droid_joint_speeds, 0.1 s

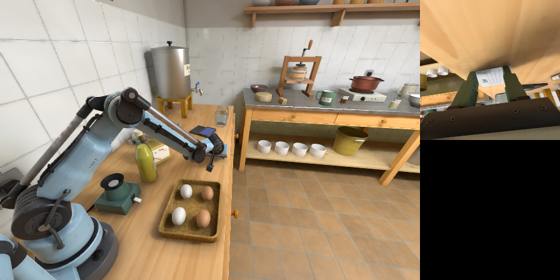R joints 7 50 139 29 60 -48, 571 22 19, 54 36 -76, -55 83 0, 46. Camera 67 -380 490, 64 57 -51, 67 -74 0

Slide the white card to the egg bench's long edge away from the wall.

[0.00, 0.01, -0.02, 0.00, 0.00, 0.00, 0.51]
